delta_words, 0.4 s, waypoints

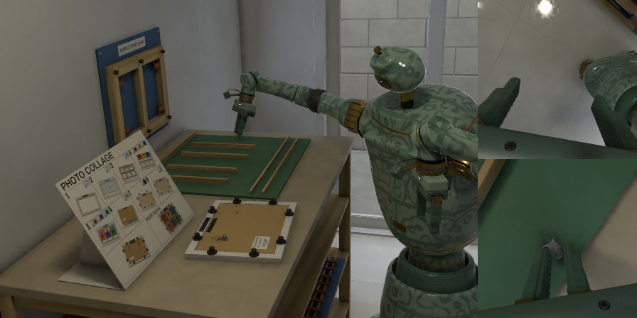R -45 753 2369, -30 94 -15, -47 0 88, 16. L 405 659 1311, -1 100 0, -4 0 100, 86. Base. Camera 791, -2 35 94, 100 6 0

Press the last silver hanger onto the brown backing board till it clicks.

R down 10 tipaway 0 L right 0 B500500500
